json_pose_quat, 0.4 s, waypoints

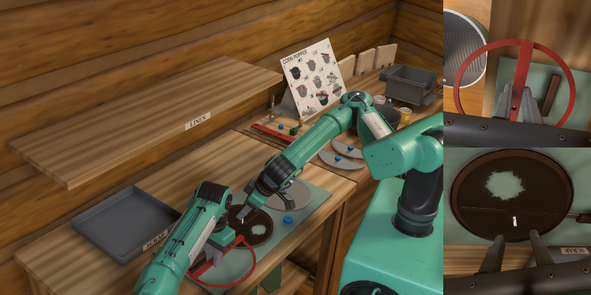R 531 -208 78, 49 7 -87, -13 99 0, 40. L 497 39 101, 0 0 -100, 98 -20 0, 15. Base. Camera 47 826 1010, 41 -75 -52, -87 -49 1
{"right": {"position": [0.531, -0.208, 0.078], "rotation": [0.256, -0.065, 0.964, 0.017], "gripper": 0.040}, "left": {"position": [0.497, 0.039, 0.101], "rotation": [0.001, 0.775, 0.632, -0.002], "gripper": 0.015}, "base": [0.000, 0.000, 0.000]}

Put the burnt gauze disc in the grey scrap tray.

{"right": {"position": [0.531, -0.209, 0.066], "rotation": [0.249, -0.065, 0.966, 0.016], "gripper": 0.032}, "left": {"position": [0.497, 0.038, 0.101], "rotation": [0.004, 0.775, 0.632, 0.000], "gripper": 0.008}, "base": [0.001, 0.000, 0.000]}
